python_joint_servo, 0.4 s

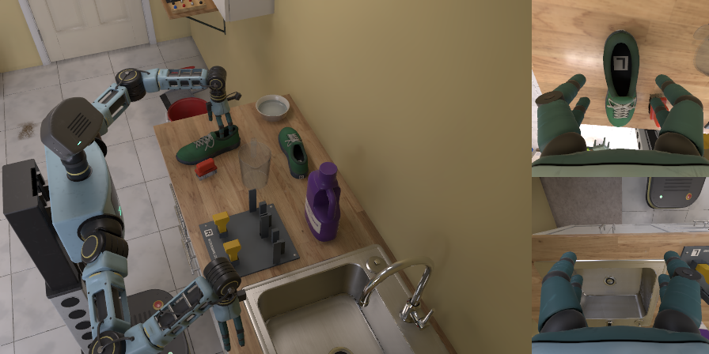R joints -54 78 80 113 94 -116 -77, 325 -479 1118, 0 0 -100, 0 100 0, 112, tips 19 -66 131, 19 66 131, -19 66 131, -19 -66 131. L joints 92 53 -88 75 -90 93 -61, 551 347 1029, 0 0 -100, 12 -99 0, 91, tips 19 54 131, 19 -53 131, -19 -54 131, -19 54 132. Torso joints 737. Base. Camera 209 -1060 2325, 24 63 -74, 94 -35 1
right.servo_j([-0.935, 1.367, 1.389, 1.968, 1.632, -2.026, -1.352])
right.gripper.move(0.112)
right.move_thumb(0.019, -0.066, 0.131)
right.move_index(0.019, 0.066, 0.131)
right.move_middle(-0.019, 0.066, 0.131)
right.move_ring(-0.019, -0.066, 0.131)
left.servo_j([1.602, 0.923, -1.539, 1.313, -1.564, 1.630, -1.058])
left.gripper.move(0.091)
left.move_thumb(0.019, 0.054, 0.131)
left.move_index(0.019, -0.053, 0.131)
left.move_middle(-0.019, -0.054, 0.131)
left.move_ring(-0.019, 0.054, 0.132)
torso.move(0.737)
base.move(0.000, 0.000, 0.000)

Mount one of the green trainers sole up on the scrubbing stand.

left.servo_j([1.501, 0.927, -1.565, 1.316, -1.595, 1.511, -1.058])
left.gripper.move(0.092)
left.move_index(0.019, -0.054, 0.131)
left.move_ring(-0.019, 0.055, 0.131)
